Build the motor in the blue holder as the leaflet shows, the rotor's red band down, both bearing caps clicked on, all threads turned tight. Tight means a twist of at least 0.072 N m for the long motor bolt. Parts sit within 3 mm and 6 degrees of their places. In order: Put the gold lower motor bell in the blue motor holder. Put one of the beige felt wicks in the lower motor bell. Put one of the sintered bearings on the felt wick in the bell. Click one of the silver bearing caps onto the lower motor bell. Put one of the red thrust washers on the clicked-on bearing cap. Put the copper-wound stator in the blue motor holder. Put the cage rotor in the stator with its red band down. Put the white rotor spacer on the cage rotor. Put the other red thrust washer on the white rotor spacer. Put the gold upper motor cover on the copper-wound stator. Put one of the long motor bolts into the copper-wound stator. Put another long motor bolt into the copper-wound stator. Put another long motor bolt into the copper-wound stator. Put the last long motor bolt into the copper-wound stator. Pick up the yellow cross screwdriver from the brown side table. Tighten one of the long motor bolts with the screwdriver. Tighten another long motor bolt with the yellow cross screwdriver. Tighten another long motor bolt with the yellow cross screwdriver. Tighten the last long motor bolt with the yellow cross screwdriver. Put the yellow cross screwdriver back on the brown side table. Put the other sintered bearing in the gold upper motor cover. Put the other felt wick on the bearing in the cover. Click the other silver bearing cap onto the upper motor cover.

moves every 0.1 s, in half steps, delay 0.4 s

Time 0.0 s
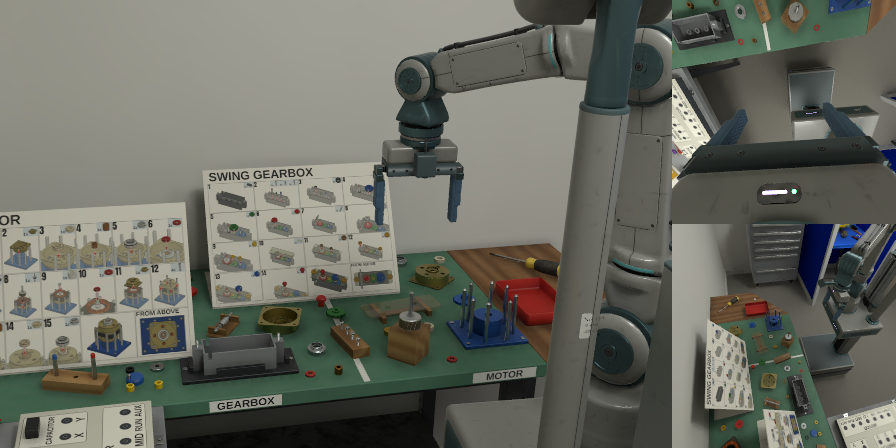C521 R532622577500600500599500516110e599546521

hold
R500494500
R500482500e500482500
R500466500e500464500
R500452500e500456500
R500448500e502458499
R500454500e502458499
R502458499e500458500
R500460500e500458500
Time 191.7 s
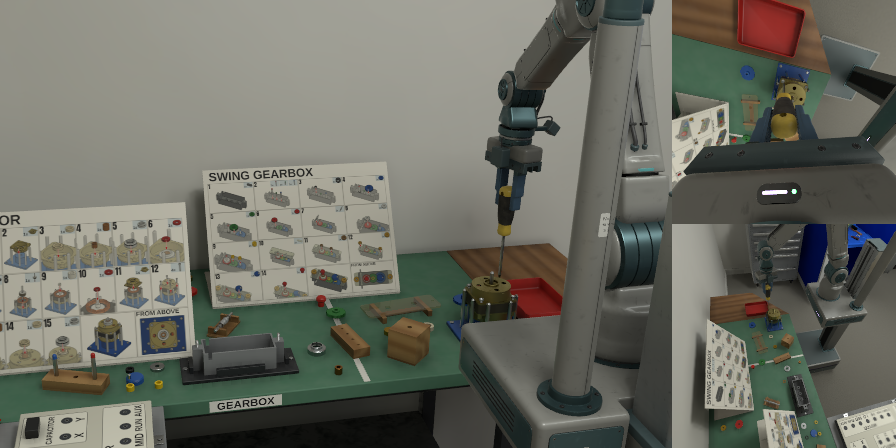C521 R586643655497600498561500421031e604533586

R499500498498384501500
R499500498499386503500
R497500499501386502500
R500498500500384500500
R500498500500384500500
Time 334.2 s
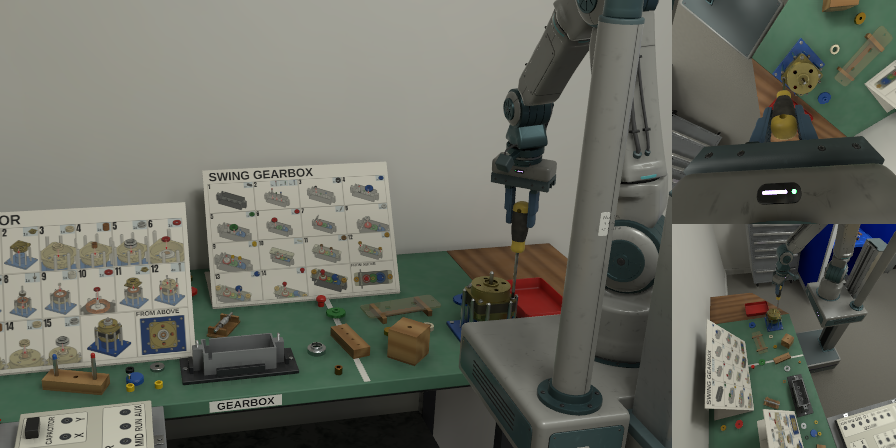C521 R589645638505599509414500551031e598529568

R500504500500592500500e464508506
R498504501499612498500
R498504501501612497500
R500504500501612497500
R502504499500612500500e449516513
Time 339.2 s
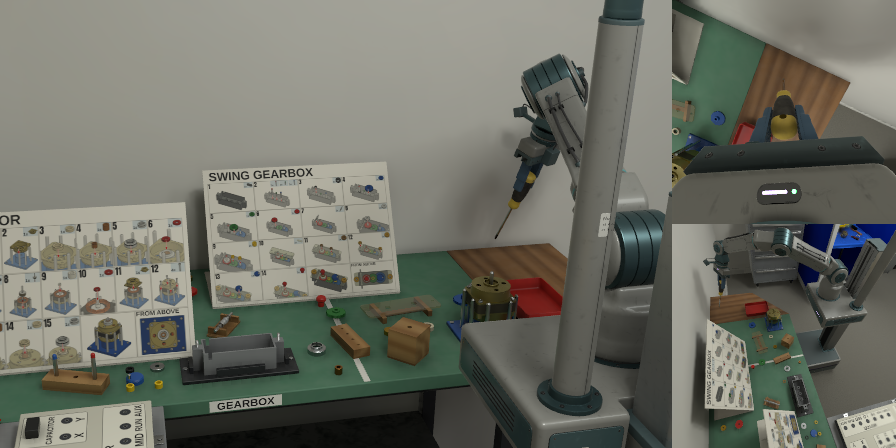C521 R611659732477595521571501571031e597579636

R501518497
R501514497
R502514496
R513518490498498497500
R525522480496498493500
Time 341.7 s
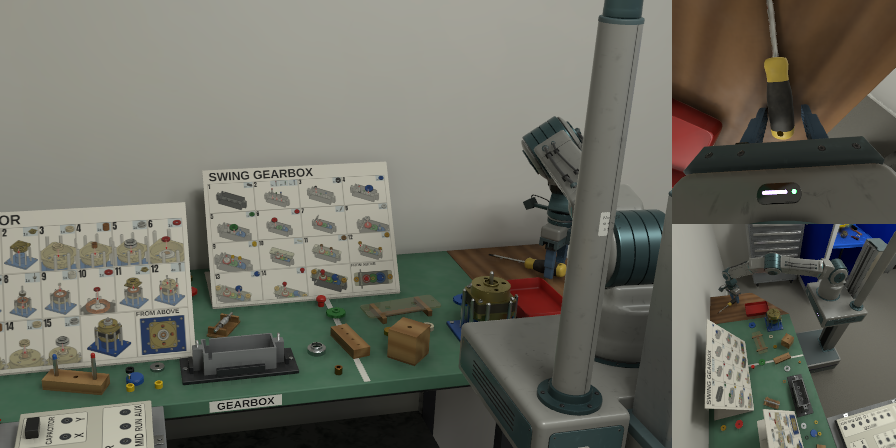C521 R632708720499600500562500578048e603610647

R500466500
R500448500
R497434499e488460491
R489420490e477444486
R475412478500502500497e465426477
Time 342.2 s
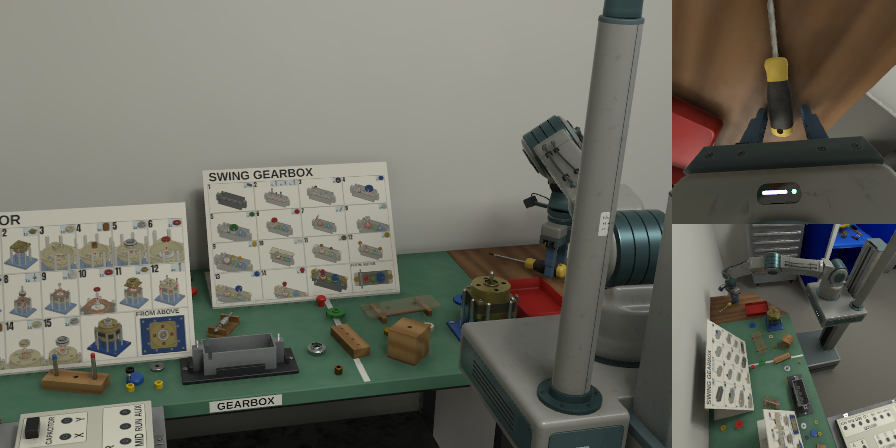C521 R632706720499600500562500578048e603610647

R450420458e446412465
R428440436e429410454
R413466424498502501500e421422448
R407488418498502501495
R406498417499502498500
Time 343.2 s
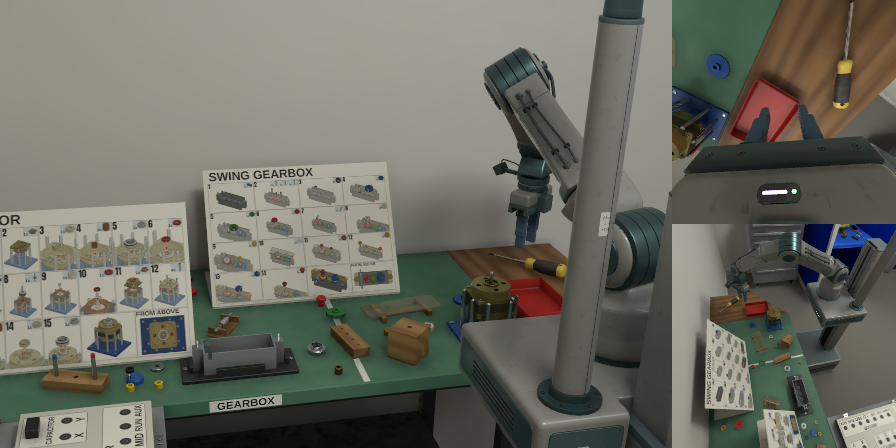C521 R605680696499600501564500577040e579575629

R406498417
R406500417499502498497
R406500417499502498500
R406500417500504500500e458482427
R407498418e459486426
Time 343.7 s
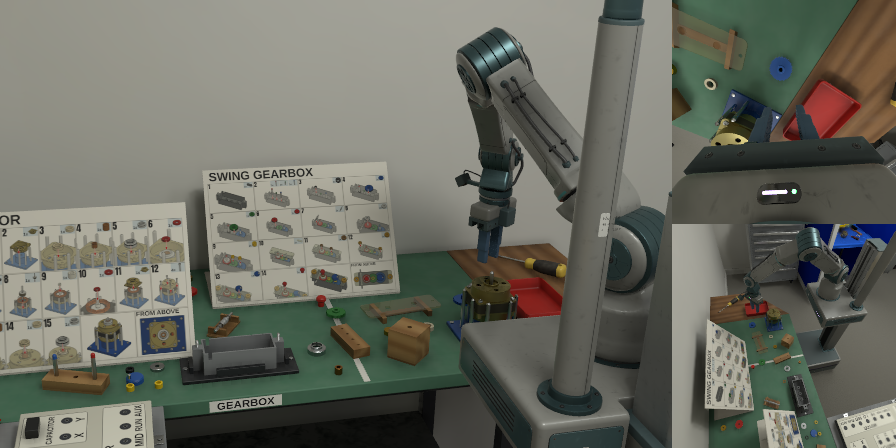C521 R578680671498600501567501575033e561563607

R409498417500502500496
R409500417497504499500
R407500418
R406500419500502500500e469500423
R406498417500502500500e470502420
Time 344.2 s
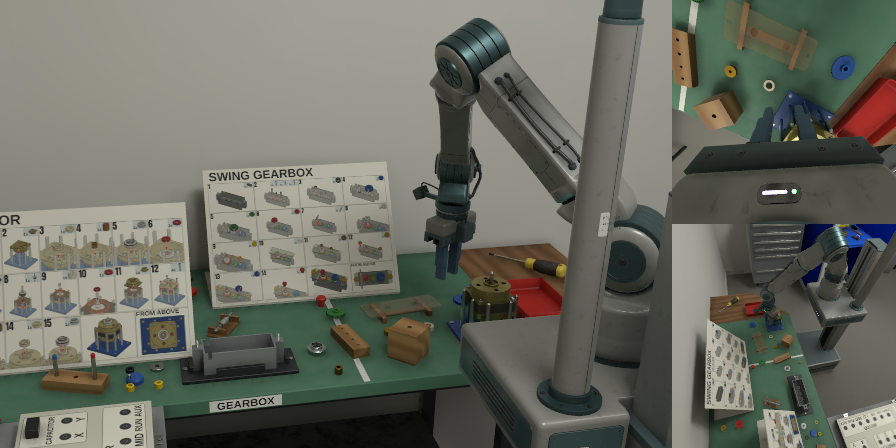C521 R555680650499600501568500573026e553558591

R408500416500504500500e474504424
R407500418e476508428
R408504420500502500500e478514429
R410512419e476522438
R421540429498502501500e467536454
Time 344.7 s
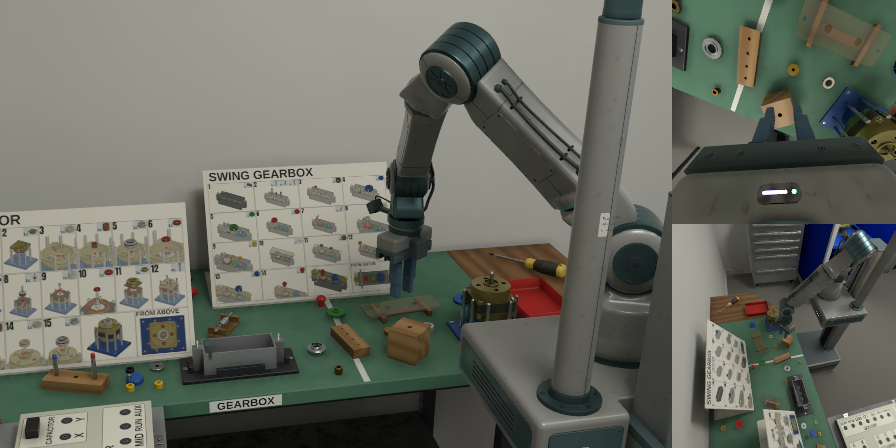C521 R528680625499600501571500571026e544557566

R437566443
R460578466500502500500
R481574484
R494558494
R500538500
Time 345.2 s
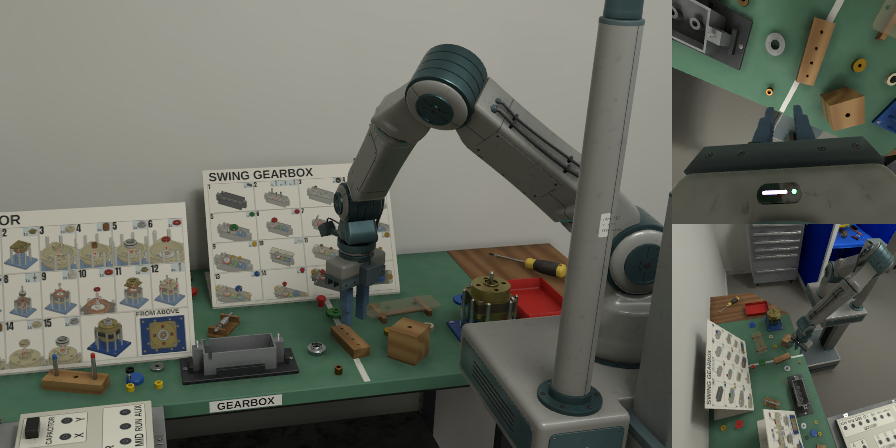C521 R508685607499600500572500569026e538562553

R502518499
R500506500
hold
hold
hold
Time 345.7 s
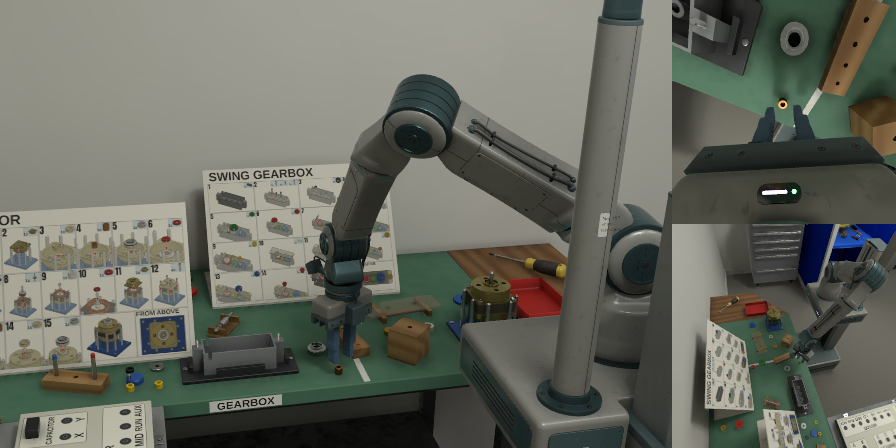C521 R503701603499600501572500569026e530574554

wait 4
R498512501e491514496
R497524502501502497500e486524497
R497528502e487524501
R497524502e490518506
R500514500e494510506
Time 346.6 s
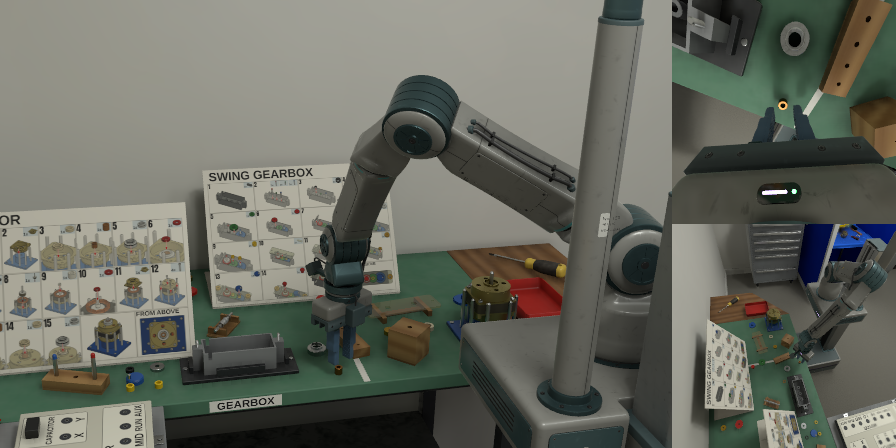C521 R503701603499600501572500569026e529575554

R500504500e499502503
hold
R500500500500500500483
R500500500
hold
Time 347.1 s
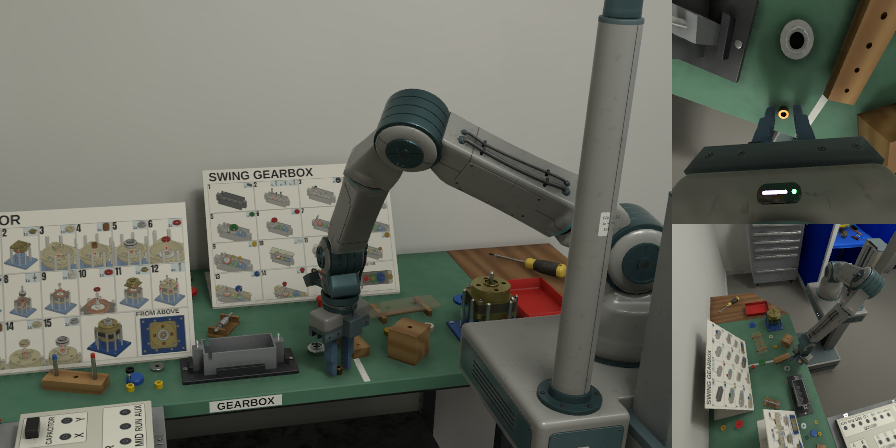C521 R503707603500600501573499568026e527579555

hold
hold
R502500499500500500494
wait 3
R500482500
R502464503
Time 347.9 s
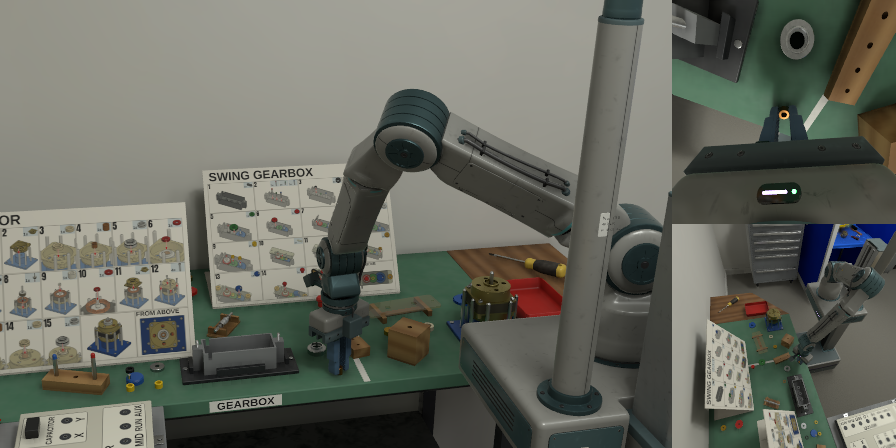C521 R503707603500600501573499568014e527579555

R515446509500504500500
R535436518500508500500e529452494
R562436532500512500500e536446508
R589444546500514500500e539446525
R602450555500518500500e541450536
R605452555500520500500e542454538
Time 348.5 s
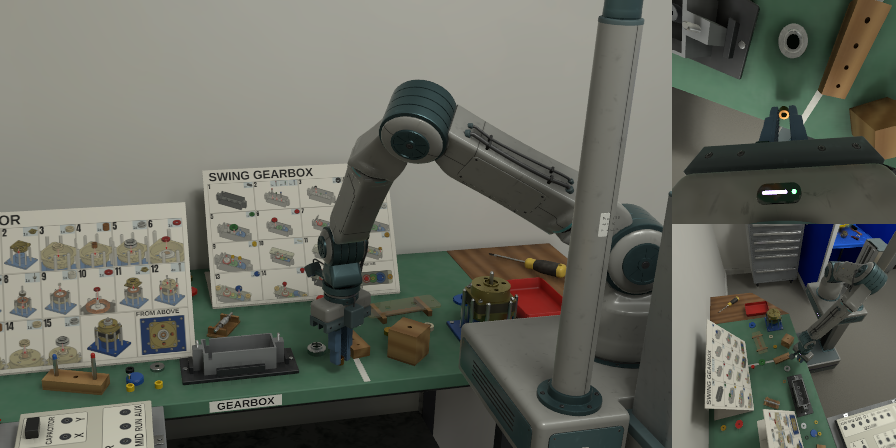C521 R505699605500600501574499567014e531571553

R605452553499522498500e543458535
R605452553499522498500e543462535
R605452555500522500500e543466535
R605452555500522500500
R604454554499522498500
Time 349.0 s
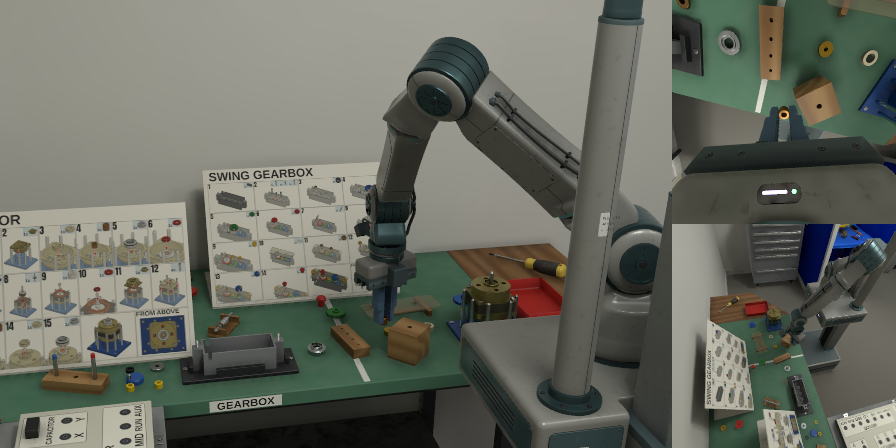C521 R529684618500600501584500554014e543557562

R604454554501522497500
R604454554502520499500e536480532
R600458551500516500500e532486532
R583482543500512500500e521500541
R560510533500510500500
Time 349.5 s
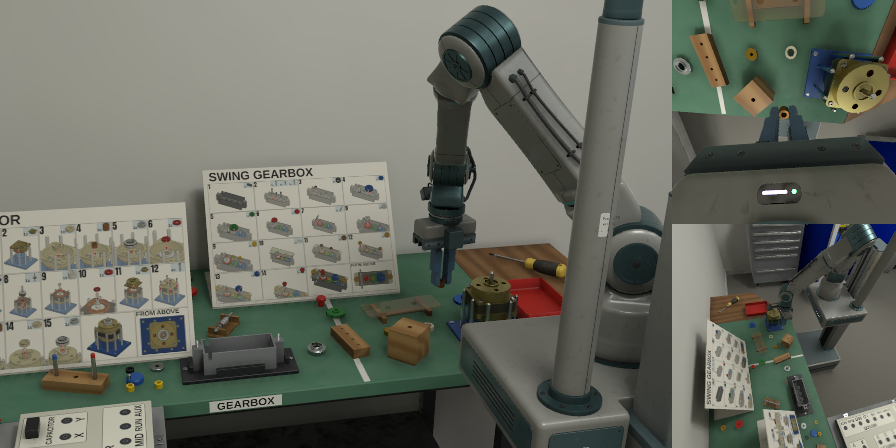C521 R557671633500600500593500536014e555549572

R533526519
R511530507
R502518499
R499506498502502499500
hold
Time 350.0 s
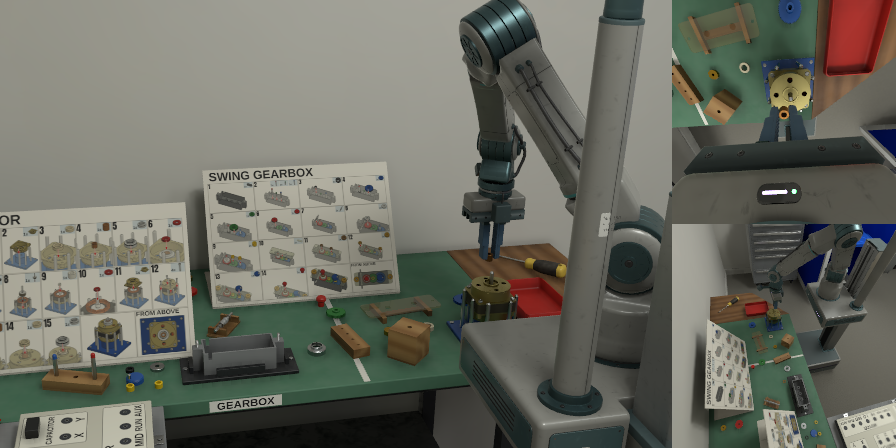C521 R578666644500600500597500524014e560548581

hold
hold
hold
hold
hold
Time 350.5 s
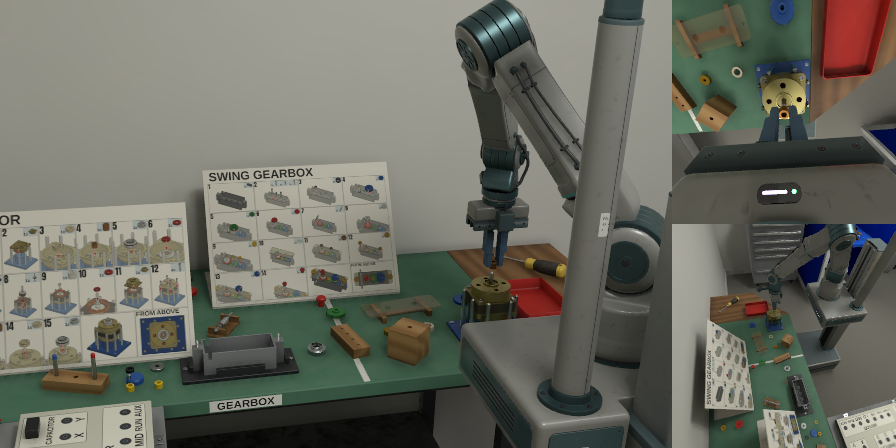C521 R579670645500600501597499523014e559550584

hold
R501508502
R502516503
R502518503
R501516502500498500500
R500520500
R499526498
R500524500
R500518500
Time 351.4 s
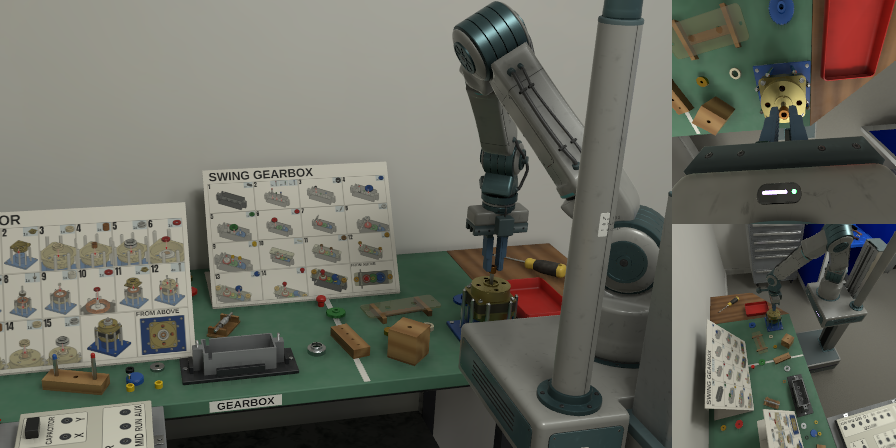C521 R580673645500600501597499523014e558551587

R500510500
R500504500500500500510
R502500499500500500507
hold
R500500500
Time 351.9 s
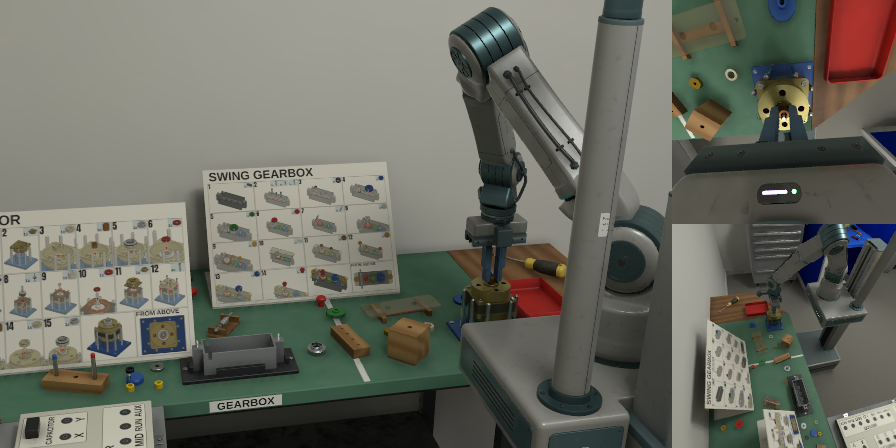C521 R580679645500600501597499524014e557554590

hold
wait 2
R500484500
R500468500
R493450500500496500500e502480466
R480446503498490501507e499480461
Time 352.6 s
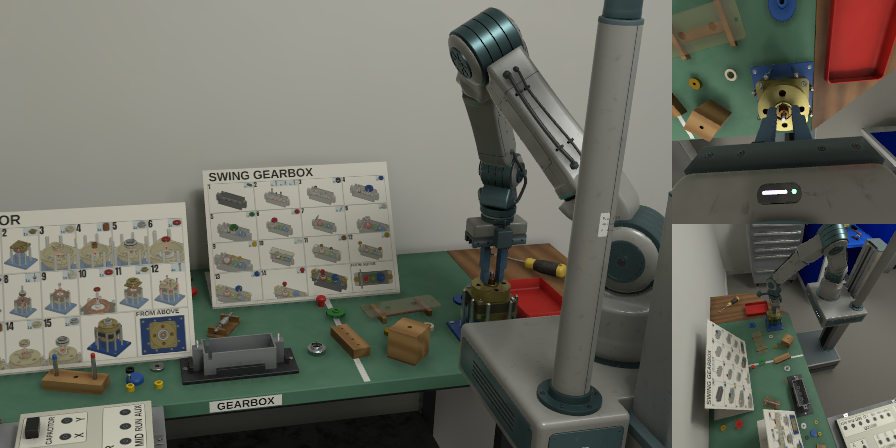C521 R580679645500600501597499524021e557554591

R444476509498480501500
R414518513500472500509
R399552515499464498500
R403568515500460500500
R423584512501460502500e459558532
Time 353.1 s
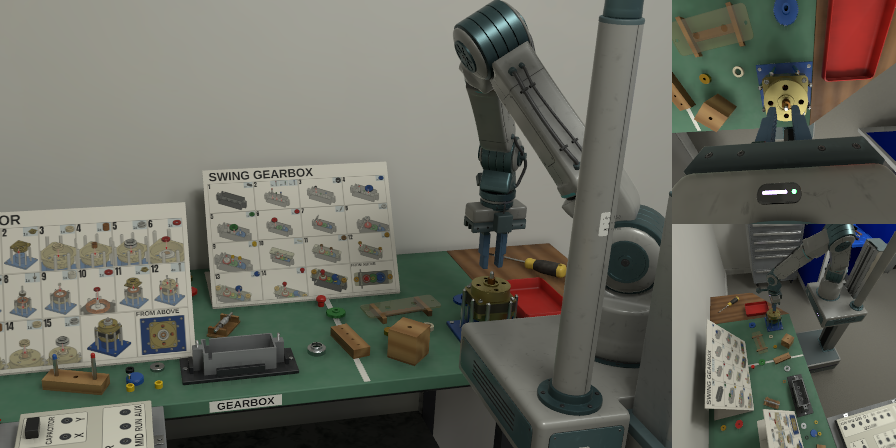C521 R576669645500600501596500529028e557550583

R444594509501464502500
R465592505501472502500
R485578502501480502503
R497558499
R500538500
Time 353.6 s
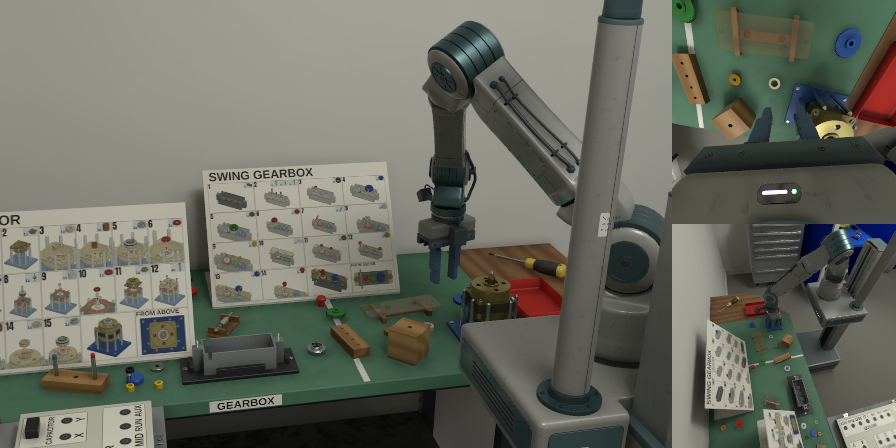C521 R554683648501600500583499556034e548561588

R500518500500500500500
hold
hold
hold
hold
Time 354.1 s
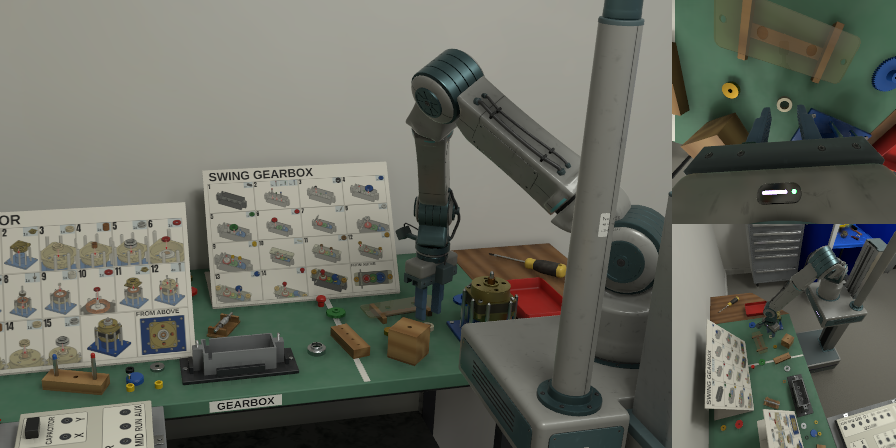C521 R549702649500600501573499568037e544572597

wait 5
R500512500
R501524502e492518510
R501528502
R500524500
R502514499
R500504500
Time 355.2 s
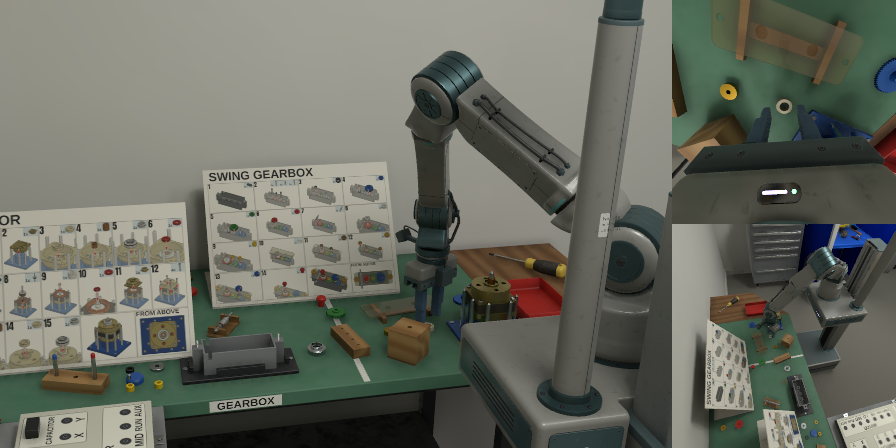C521 R549703649500600501573499569037e544573598

hold
R500500500500500500487
hold
hold
hold
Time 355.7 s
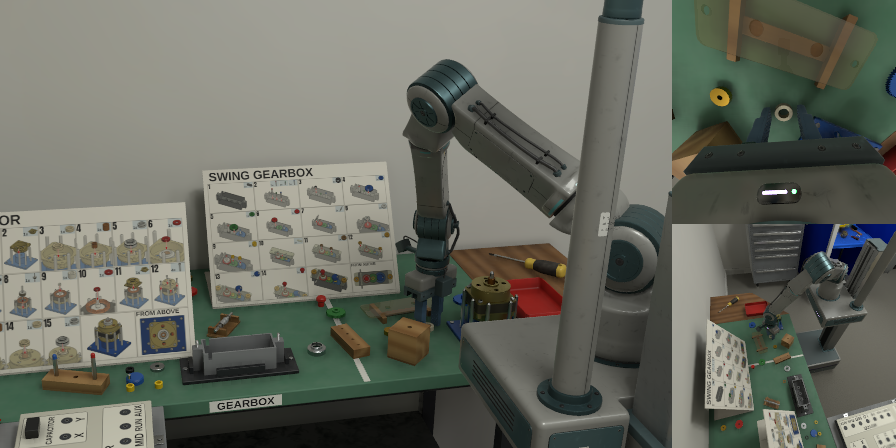C521 R549708649500600501573499569037e543576600

hold
R500500500500500500497
R500500500500500500490
hold
R500500500500500500503
R500500500500500500510
hold
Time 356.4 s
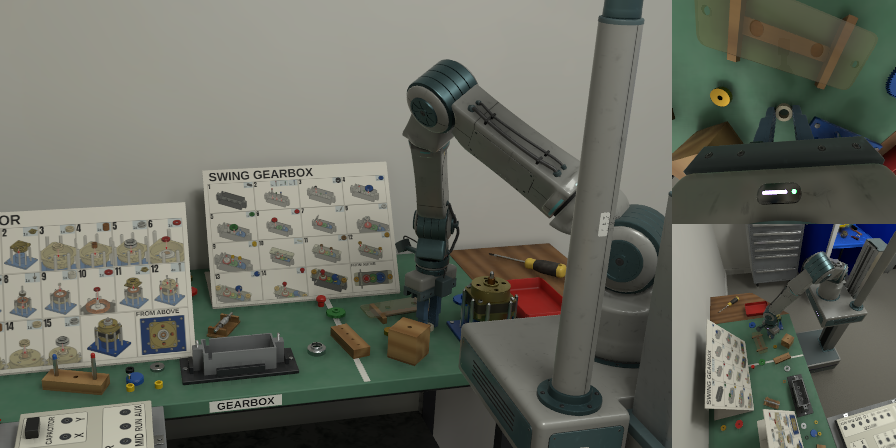C521 R549708649500600501573499569023e543576600

hold
hold
R502500499500500500495
hold
hold
hold
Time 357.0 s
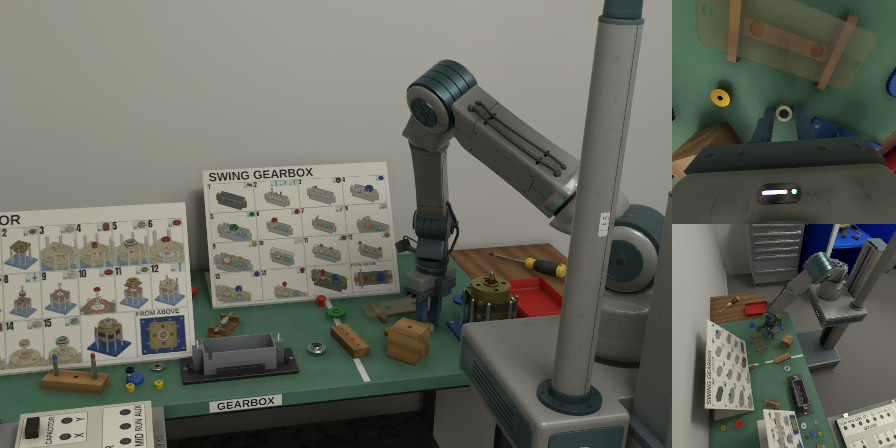C521 R549708649500600501573499569029e543576600

R501484502
R501466502500502500497
R500442500500508500509
R502424499499514498500e500460455
R512404497495522496500e504454446
R529394494495528496500e514448447
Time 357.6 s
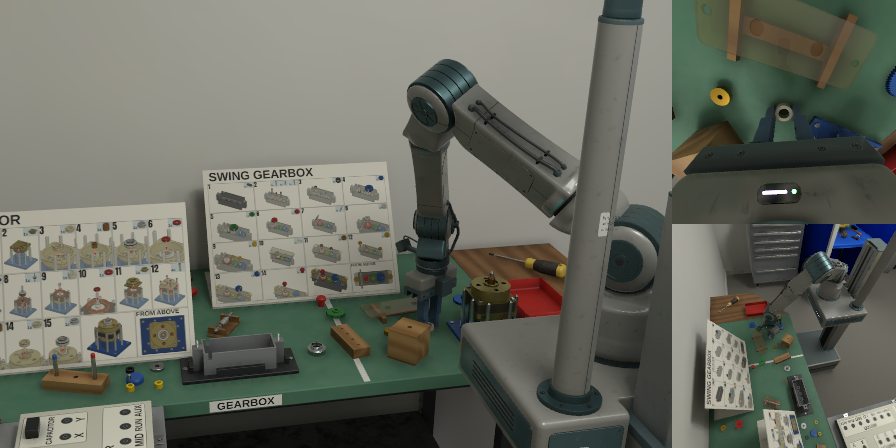C521 R550707649500600501573499569024e543575600

R554396492493534497500
R575406489492538495500
R591422488492538495500
R595440486493534497500e535466492
R584472488493526497500
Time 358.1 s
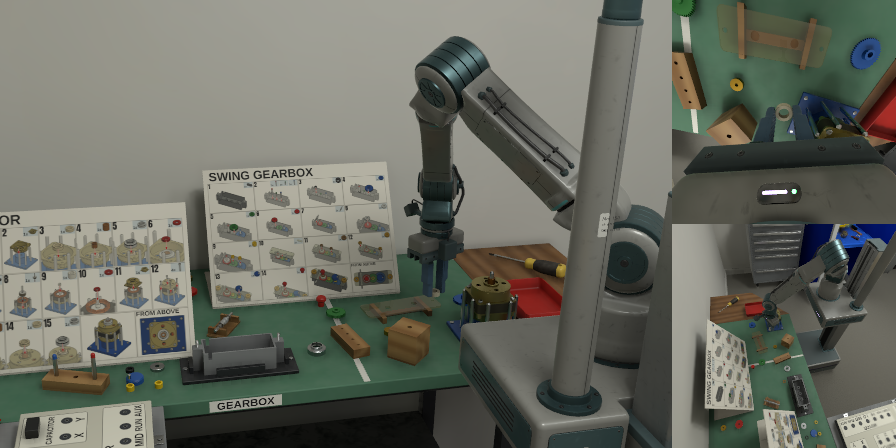C521 R552685649502600499583499556024e546563588

R563502492496518498500
R536522497497510499500
R513526499
R502518499
R500508500
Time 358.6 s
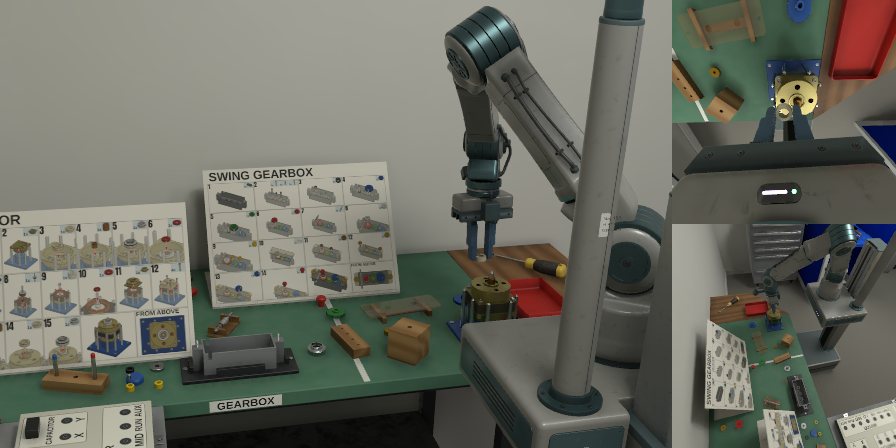C521 R576667645503600491596500526024e556553586

hold
hold
hold
hold
hold
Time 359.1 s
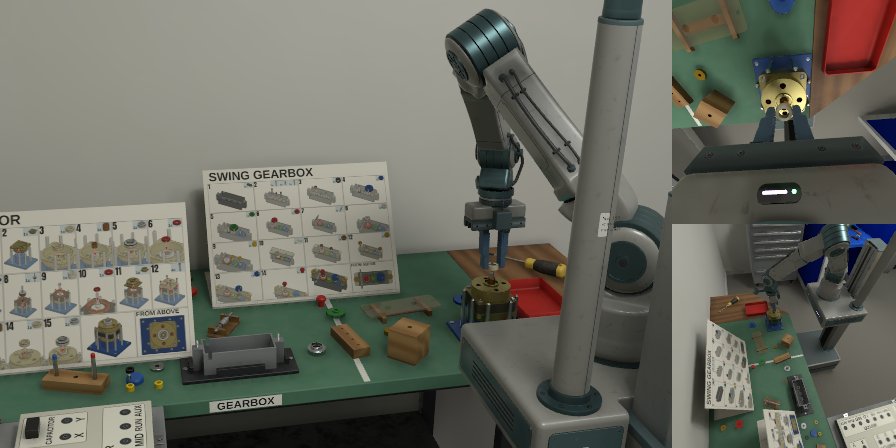C521 R580672645503600491597500524024e556554589

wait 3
R500504500
R500508500
R500512500500502500500
R500512500
R501510502
R503510501
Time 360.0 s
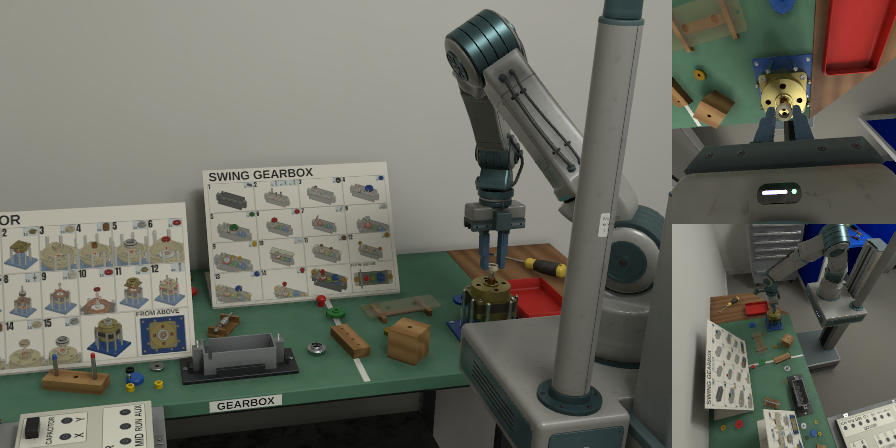C521 R579672645503600491597500524024e556554589

R503512501
R500508500
R500504500
R499502498
R501502497
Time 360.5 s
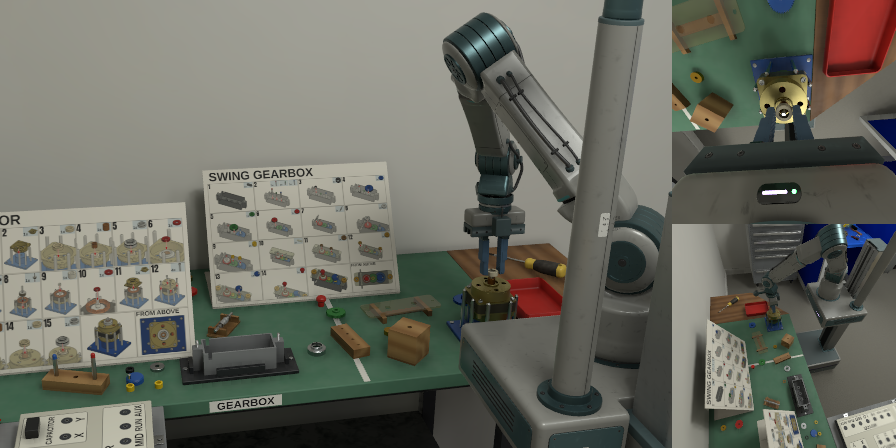C521 R580675645503600491597500523024e555556591

R501500497502500499500
R501500497504500500500
R502502499508500502500
R500504500511500503500
R501504502511500503500e504490491
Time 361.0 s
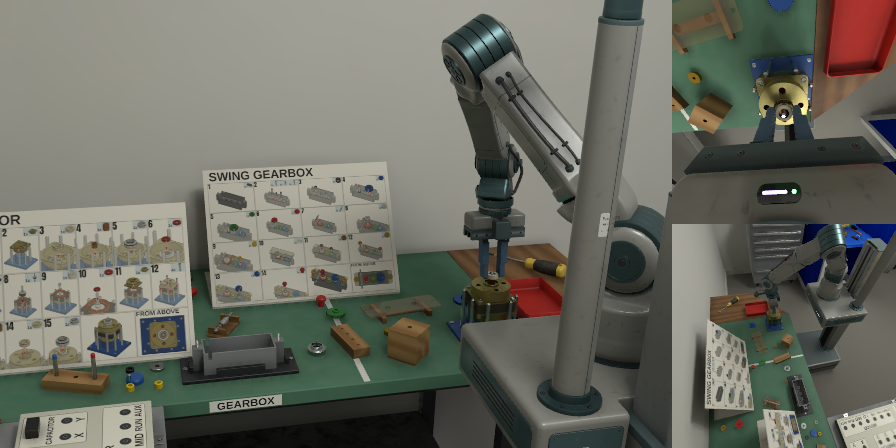C521 R580676645503600491597500523024e555557592

R498504501511500503500
R500506500
R500506500
R500506500
hold
